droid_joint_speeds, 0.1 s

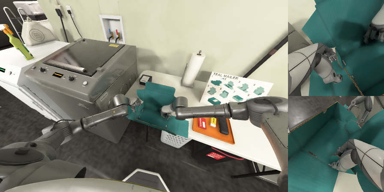R joints 67 42 -102 99 53 -34 11, 594 -88 765, 10 -25 -96, 23 95 -22, 0, tips 17 41 134, 23 56 131, 4 52 125, -12 115 131. L joints 24 42 -48 108 24 -54 52, 605 165 803, 0 -21 -98, -97 23 -5, 59, tips 13 -14 134, 24 -89 135, 7 -89 135, -11 -89 132. Torso joints 767. Base. Head 11 46. Camera 133 17 1466, 68 13 -72, 19 -98 0

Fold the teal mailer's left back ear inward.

[0.00, 0.00, 0.00, 0.00, 0.00, 0.00, 0.00, 1.00, 0.000, 0.000, 0.000, 0.000, 0.000, 0.000, 0.000, 0.000, 0.000, 0.003, -0.024, 0.013, -0.13, -0.31, -0.14, -0.03, -0.91, -0.01, 0.00, 0.43, 0.000, 0.000, 0.000, 0.000, 0.000, 0.000, 0.000, 0.000, 0.000, 0.000, 0.000, 0.000, 0.000, 0.000, 0.000, 0.00, 0.00, 0.00]
